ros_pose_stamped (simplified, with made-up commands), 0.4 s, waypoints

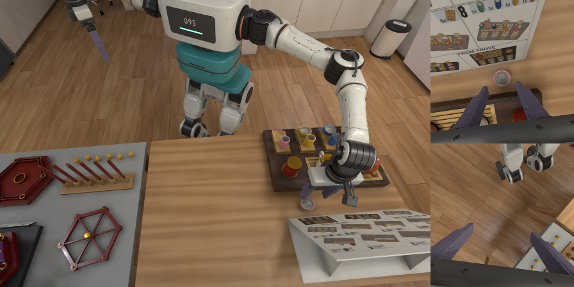R 325 -326 301, 0 0 -100, 51 86 0, 128. L 433 620 99, -1 -1 -100, 51 -86 0, 62. Base. Camera 793 468 783, -47 -29 -83, -48 88 -3
right_pose: {position: {x: 0.3249, y: -0.3262, z: 0.3005}, orientation: {x: 0.263, y: 0.965, z: 0.002, w: 0.001}}
right_gripper: {position: 0.1280}
left_pose: {position: {x: 0.4333, y: 0.6196, z: 0.0987}, orientation: {x: 0.965, y: 0.263, z: -0.004, w: 0.003}}
left_gripper: {position: 0.0623}
base: {forward: 0.0000, left: 0.0000, turn_left: 0.000}

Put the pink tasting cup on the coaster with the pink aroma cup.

right_pose: {position: {x: 0.3247, y: -0.3261, z: 0.3006}, orientation: {x: 0.263, y: 0.965, z: 0.002, w: 0.000}}
left_pose: {position: {x: 0.4413, y: 0.6232, z: 0.0359}, orientation: {x: 0.965, y: 0.262, z: 0.001, w: 0.000}}
base: {forward: 0.0002, left: 0.0000, turn_left: 0.000}
